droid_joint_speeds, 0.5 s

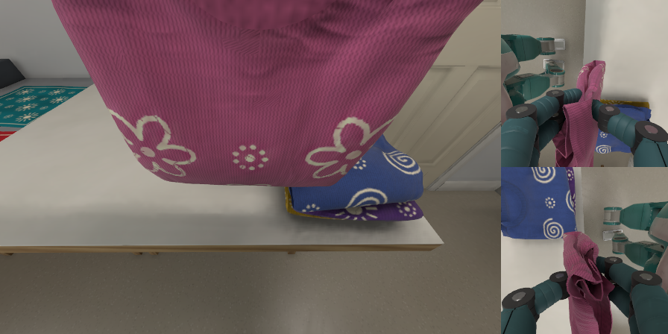R joints 134 51 -102 125 -57 64 86, 289 -56 1069, 0 -1 -100, -100 -1 1, 3, tips 0 -10 143, 12 10 146, -12 10 146. L joints 133 54 -101 126 -58 66 86, 292 63 1074, 0 -1 -100, 100 0 0, 3, tips 0 10 143, 12 -10 146, -12 -11 146. Torso joints 489. Base. Head 0 45. Camera 189 0 1049, 71 0 -71, 0 -100 0

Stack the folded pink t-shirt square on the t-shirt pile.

[0.00, 0.00, 0.00, 0.00, 0.00, 0.00, 0.00, 1.00, 0.000, 0.000, 0.000, 0.000, 0.000, 0.000, 0.000, 0.000, 0.000, 0.00, 0.00, 0.00, 0.00, 0.00, 0.00, 0.00, 1.00, 0.000, 0.000, 0.000, 0.000, 0.000, 0.000, 0.000, 0.000, 0.000, 0.000, 0.054, -0.149, 0.000, 0.00, 0.00]
